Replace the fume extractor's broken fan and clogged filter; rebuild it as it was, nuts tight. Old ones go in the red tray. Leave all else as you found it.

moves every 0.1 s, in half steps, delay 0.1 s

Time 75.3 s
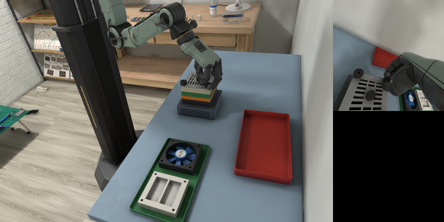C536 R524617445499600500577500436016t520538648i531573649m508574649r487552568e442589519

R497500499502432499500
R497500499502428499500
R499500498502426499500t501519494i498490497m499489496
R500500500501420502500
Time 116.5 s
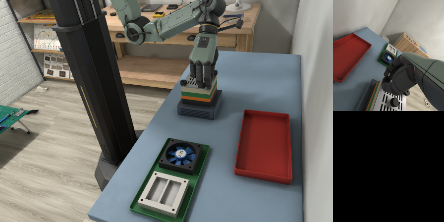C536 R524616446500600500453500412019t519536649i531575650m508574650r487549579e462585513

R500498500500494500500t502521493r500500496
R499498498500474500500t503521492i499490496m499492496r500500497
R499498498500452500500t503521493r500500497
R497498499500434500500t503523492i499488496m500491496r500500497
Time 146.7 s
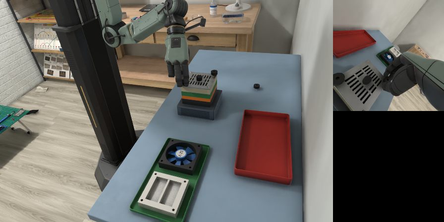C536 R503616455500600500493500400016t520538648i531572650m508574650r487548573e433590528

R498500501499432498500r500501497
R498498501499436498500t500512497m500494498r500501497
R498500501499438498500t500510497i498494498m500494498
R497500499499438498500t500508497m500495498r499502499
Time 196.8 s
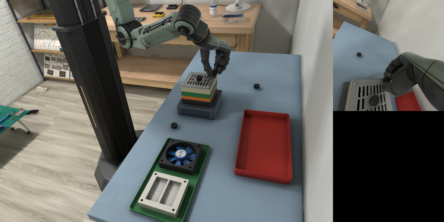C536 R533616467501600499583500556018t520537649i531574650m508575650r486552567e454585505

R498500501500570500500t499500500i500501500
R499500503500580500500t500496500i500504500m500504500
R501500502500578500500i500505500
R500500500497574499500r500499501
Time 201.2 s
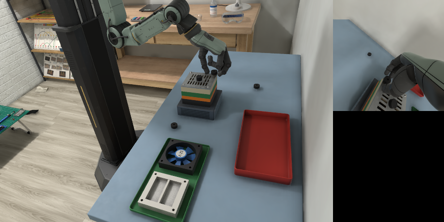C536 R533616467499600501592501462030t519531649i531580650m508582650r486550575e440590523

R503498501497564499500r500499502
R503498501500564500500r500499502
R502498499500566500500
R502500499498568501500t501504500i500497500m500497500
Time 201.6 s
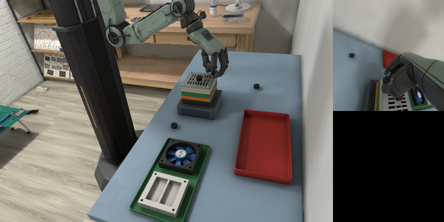C536 R533616467500600501563501423030t519531649i531580650m508581650r486548579e440590525

R503500501498570501500t501506500i500495500m500495500
R501500502498572501500i500495500m500495500
R500498500498564501500t500504500i500495500m500495500
R502498499501546502500t500504499i499498500m500498500r500500499
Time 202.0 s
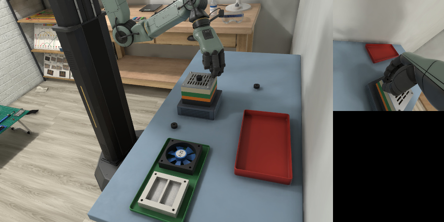C536 R533616467500600500515500401021t520536649i531576650m508576650r486548580e448589523

R502498499501508502500t501514496i499494498m500495498r500501497
R500500500501468502500t503523492i498490496m500491495r500500496
R497498499500442500500t503518494i499493497m500493496r500500496
R499498498500430500500t502513496i499495498m500495498r500500497
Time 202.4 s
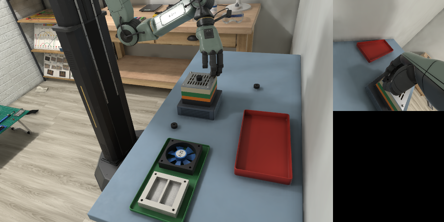C536 R534617467500600500507500400015t519539648i531573649m508574649r486549577e450588523

R499498498499428498500t501514496i499493498r500500497
R499498498499430498500t501518494i498491497m499493497r500501497
R500498500499432498500t501519494r500501497
R500498500501434497500i498490497m500492497r500501497
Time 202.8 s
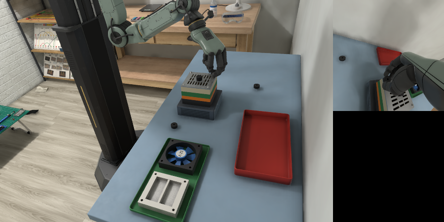C536 R533616467499600500556500417015t520539648i531574649m508574649r486549573e441590525

R501498497502436499500r500501497
R501498497500436500500r500501497
R502498499499438498500
R502498499501436497500t501517494i499491497m500493497r500501498
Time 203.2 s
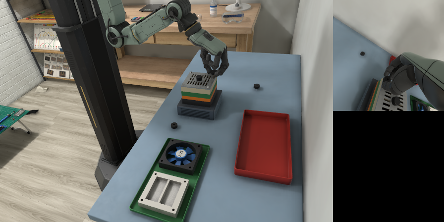C536 R533616467499600500589501454015t520540648i531574649m508574649r486550569e439590524

R500498500502432499500t501516495i499492498r500501499
R502498499500428500500t501515496i499493498m500494498
R502498499501422502500t501514496
R500498500501420502500
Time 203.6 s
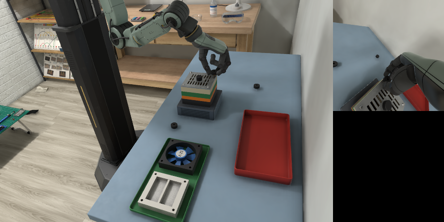C536 R533616467500600499600500504015t520539648i531573650m508574649r486552567e445589517

R500498500503426501500t501513496i499494498m500495498
R500498500503438501500t501512496
R500498500500464500500t501511497i499495499m500496498
hold
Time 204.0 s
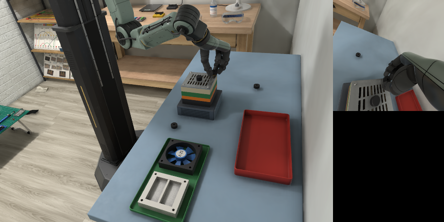C536 R533616466500600500583500556015t520539648i531574650m508574649r486552567e454585505

Rt500509498
R500498500501500502500t500507498i499496499m500497499
Rt500508498
R500500500500504500500t500506498i499497499m500498499
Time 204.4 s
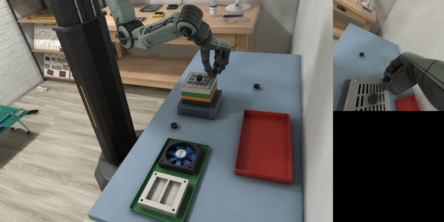C536 R533616466500600499580500560016t520539649i531574650m508574649r486552567e456584504

R499500503500522500500t500502500i500499500m500499500
R499500503500544500500t500499500i501500500m500501500
R498500501500564500500i500501500
R500500500500578500500t501500500
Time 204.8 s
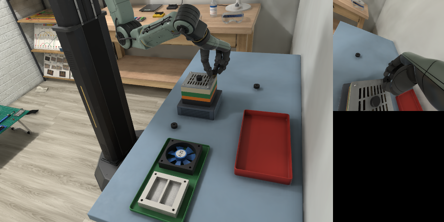C536 R533616467500600500589500546018t519537649i532574650m508575650r486552567e453586507

R501500502499580498500t501499500i499502500m500501500
R499500503497576499500t501497500i500503500m500503500
R499500503498572501500t501495500i500505500m500505500r500499503
R501500502499568498500t500496500r500497507
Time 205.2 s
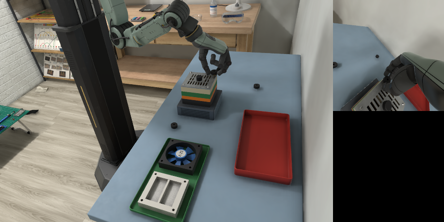C536 R533616467500600500599500489022t520535649i531577650m508577650r486552567e443589519

R500500500497566499500t500498500r500497508
R500500500498566501500r500499507
R501500502498564501500r500500505
R501500502498564501500
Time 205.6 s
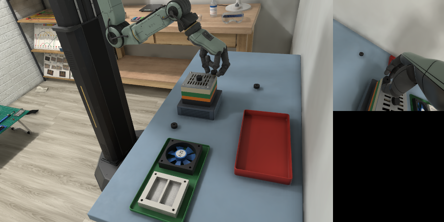C536 R533616467500600500581500441029t520532649i531581650m508581650r486548576e439590524

R501502502500564500500r500500502
R503502501500566500500t500503500i499496500m500498500
R502500499498570501500t500506500i499494500m500495500
R500500500499572503500i500494500
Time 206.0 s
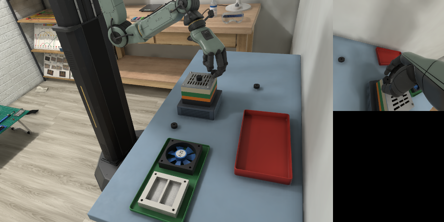C536 R533616467501600500543500410028t520532649i531580650m508580650r486549579e442590524

R501500502501566502500t500505500i500496500m500495500
R503500501501552502500t500505498i500497499m500499499
R503500501499512503500t503518494i498491497m499494497r500500497
R500500500501470502500t505526490i498487495m499490495
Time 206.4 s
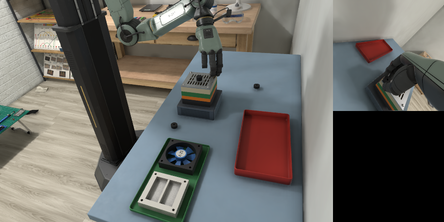C536 R534616467501600500496500400019t518537649i531575650m508575650r486549579e453588522

R497500499501444502500t505524492i498488496r500500496
R499498498500430500500i498487496m500491497r500500497
R499498498500428500500m500493497r500500497
R500500500500430500500t502522492r500501497
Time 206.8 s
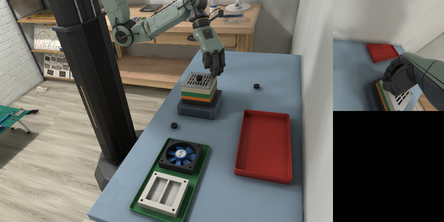C536 R533616467499600500531500405015t520539648i531574650m507572648r486549575e445589524

R500500500502432499500t501520494i498487496m500495498r500501497
R500500500502434499500t501519494i498488496r500501497
R500500500499436498500t501518494m500496498r500501497
R500500500499436498500t501516495i499489497m500496499r500501497
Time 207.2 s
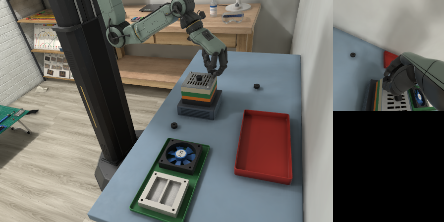C536 R533616467499600500574501433015t520539648i531575650m508572648r486550571e439590525

R500500500502436499500i499490497m500497499
R500500500502434499500t500515496r500501498
R500500500500430500500t501514496
R502500499501428502500t501513496i498491497
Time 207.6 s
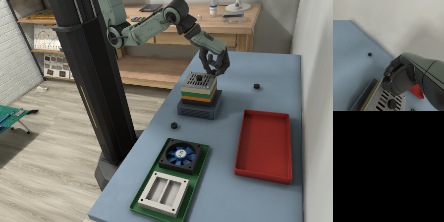C536 R533616467500600500597500477016t520539648i531574650m508573649r486551568e441590521

R502500499501422502500t501512497m500497499
R500500500500420500500t501509497i499493498m500498499
R500500500500428500500t500504499i500498499m500499500
R500500500501442502500t500501500i500501500m500501500
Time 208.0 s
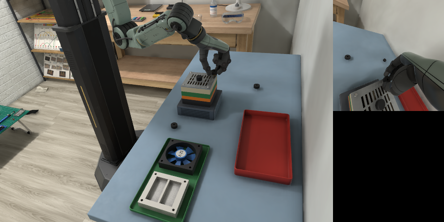C536 R533616467501600499594500534016t520538648i531574650m507573649r486551567e450587511

R500498500501486502500t500500499
R500500500501534502500t500499500i500501500m500501500
R499500503501564502500m500501500
R499500503500578500500t500498500i500503500m500503500
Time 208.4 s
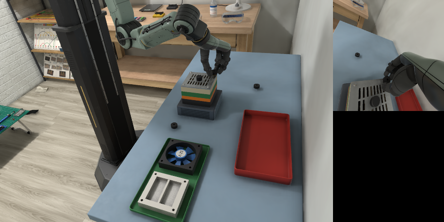C536 R533616466500600500589500546020t519536648i531576650m507574649r486551567e452586508

R498500501499580498500t501496500i500504500m500505500
R498500501499576498500t500497500
R501500502499572498500i500502500m500502500r500499503
R501500502497570499500r500497507
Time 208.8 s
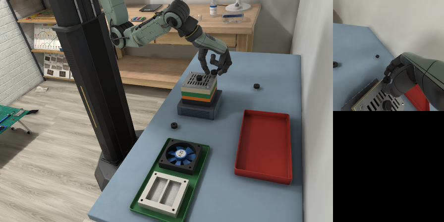C536 R533616467500600501599500490027t520533648i531580650m507579649r486551567e443589519

R500498500498568501500r500498509
R500498500498566501500r500499507
R503500501497566499500m501501501r500500505
R503498501497566499500
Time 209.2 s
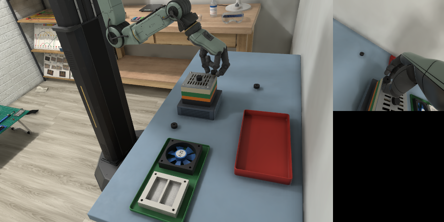C536 R533616467499600501581501442028t519532648i531581650m507580649r486549576e439590524

R500498500498566501500r500500502
R500500500500566500500t500502500i500497500m500497500
R503500501500570500500t500504500i500494500m500494500
R503500501498574501500t500504500m500494500
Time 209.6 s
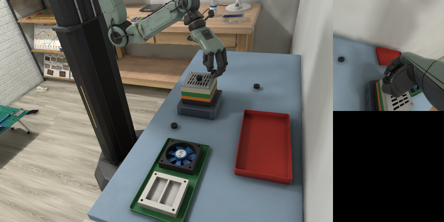C536 R533616467500600501543500410028t519533648i531580650m508580650r486549579e442590524

R503498501498566501500t500504500i500495500m500495500
R502498499499550503500t500503500m500499499
R500500500501512502500t501509497i499495498m499494497r500500499
R500500500501472502500t502520493i498490496m499490495r500500496
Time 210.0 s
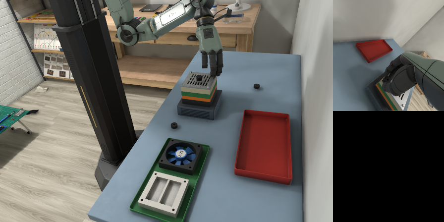C536 R534616467500600500496500400018t519537649i531574650m508575650r486549579e453588522

R497498499500444500500t503521492i498490496m499489495
R497498499500430500500t502519494m500490496r500500496
R497498499500428500500t502520493r500500497
R499498498499430498500t501520493i498489496r500500497
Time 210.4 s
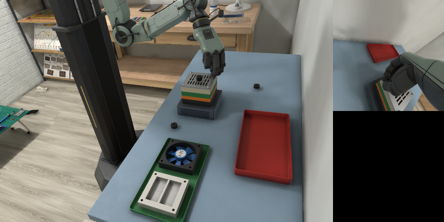C536 R533616467499600500531501405014t521539648i531573649m508573649r486549575e445589524

R500498500499432498500t500519494i498490497r500501497
R498498501501434497500t500518494m500492497r500501497
R499498498501436497500i498491497r500501497
R499498498500436500500t501516495r500501497
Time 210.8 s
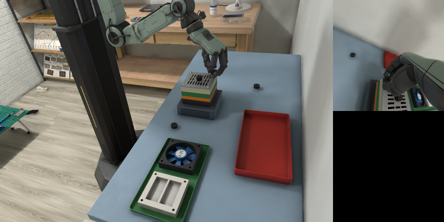C536 R533616467499600500574500433015t520539648i531573650m508573649r486550571e439590525

R500498500500434500500t500515495i498492497m499492497
R500498500502432499500m499493497r500501498
R499498498502430499500r500501499
R499498498502428499500
